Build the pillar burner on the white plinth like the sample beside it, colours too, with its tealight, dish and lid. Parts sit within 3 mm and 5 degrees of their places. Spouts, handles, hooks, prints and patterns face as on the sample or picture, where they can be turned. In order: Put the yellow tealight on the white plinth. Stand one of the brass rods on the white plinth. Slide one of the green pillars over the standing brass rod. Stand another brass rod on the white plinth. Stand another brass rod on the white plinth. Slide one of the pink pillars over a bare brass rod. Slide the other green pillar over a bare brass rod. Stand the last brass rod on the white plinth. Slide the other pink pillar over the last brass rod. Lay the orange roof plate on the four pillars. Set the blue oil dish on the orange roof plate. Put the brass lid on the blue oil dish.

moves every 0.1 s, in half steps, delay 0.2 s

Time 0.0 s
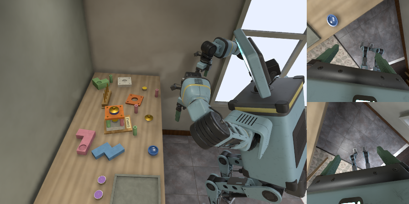C540 R589669513500600500569500572110e661625540 L551669425500600500568500573110e552612347

hold
B503500503
B510502511
B520504522
B531505533
B541507543
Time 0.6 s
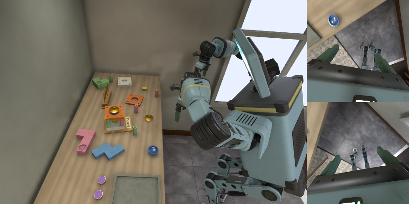C540 R586668512500600500568500574110e658625541 L550668424500600501566500575110e552612347

B548509552
B554511559
B559513565
B564514569
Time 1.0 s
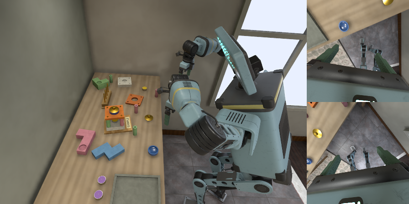C540 R557669510500600500557500582110e628625548 L533669418500600500556500583110e547612342

B566514571
B566514572
B565514572
B563514569
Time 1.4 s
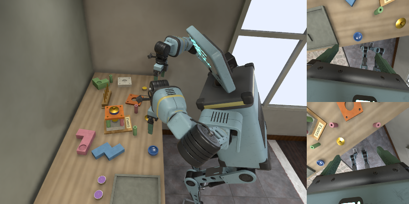C540 R514669499500600500538500592110e578625550 L510669403500600500537500593110e540612332

B559513564
B553511558
B546509551
B538507542
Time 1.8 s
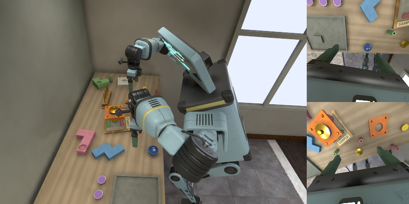C540 R476669479501600500519500598110e527625542 L492669384500600500517500598110e536612321

B529505532
B520503522
B510502511
hold
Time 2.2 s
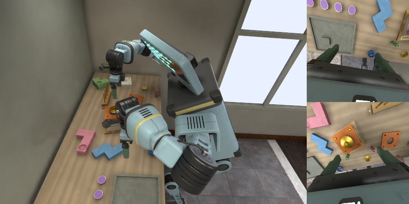C540 R457669464501600500507500600110e497625531 L484669372500600500506500600110e535612313

hold
hold
hold
hold
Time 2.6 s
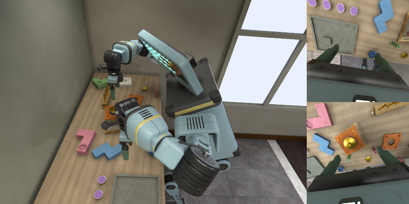C540 R456668462500600500506500600110e493625529 L484669371500600500505500600110e535612312

hold
hold
R511508521500500500480
R520520544500500500460
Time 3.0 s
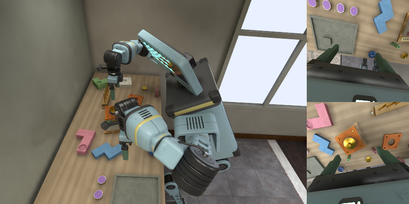C540 R456669462500600500506500600110e493625529 L483669371500600500505500600110e535612312

R529528566
R536534578500500500460
R539536586500500500461e543520584
R540538587
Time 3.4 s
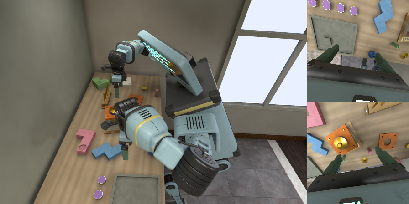C540 R461673473500600500506500600095e495627539 L483669371500600500505500600110e535612312

R540536587
R540538587
R540538587
R540538587e570528567
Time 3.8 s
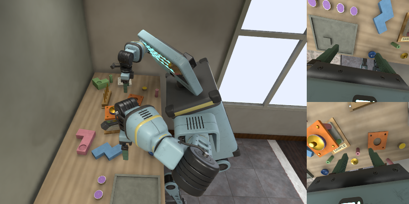C540 R469681492500600500506500600063e506633557 L483669371500600500505500600110e535612312

R540536587
R539536586
R539540586
R539540586
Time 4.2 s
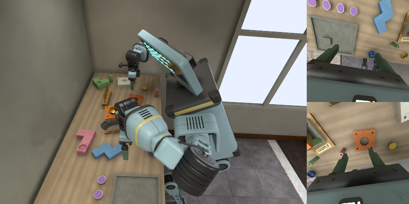C540 R478689511500600499506501600063e521640572 L483669371500600500505500600110e535612312

R539542586
R539544586
R538546584
R536548580501500502500
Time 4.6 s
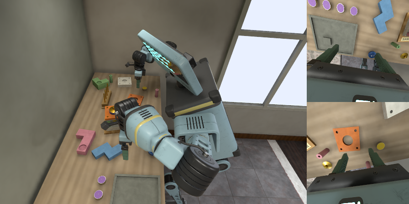C540 R487699530500600499506501600063e540650582 L483669371500600500505500600110e535612312

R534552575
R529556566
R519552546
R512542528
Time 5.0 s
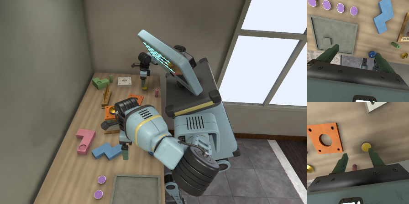C540 R495710547500600499506501600063e559658587 L483669371500600500505500600110e535612312

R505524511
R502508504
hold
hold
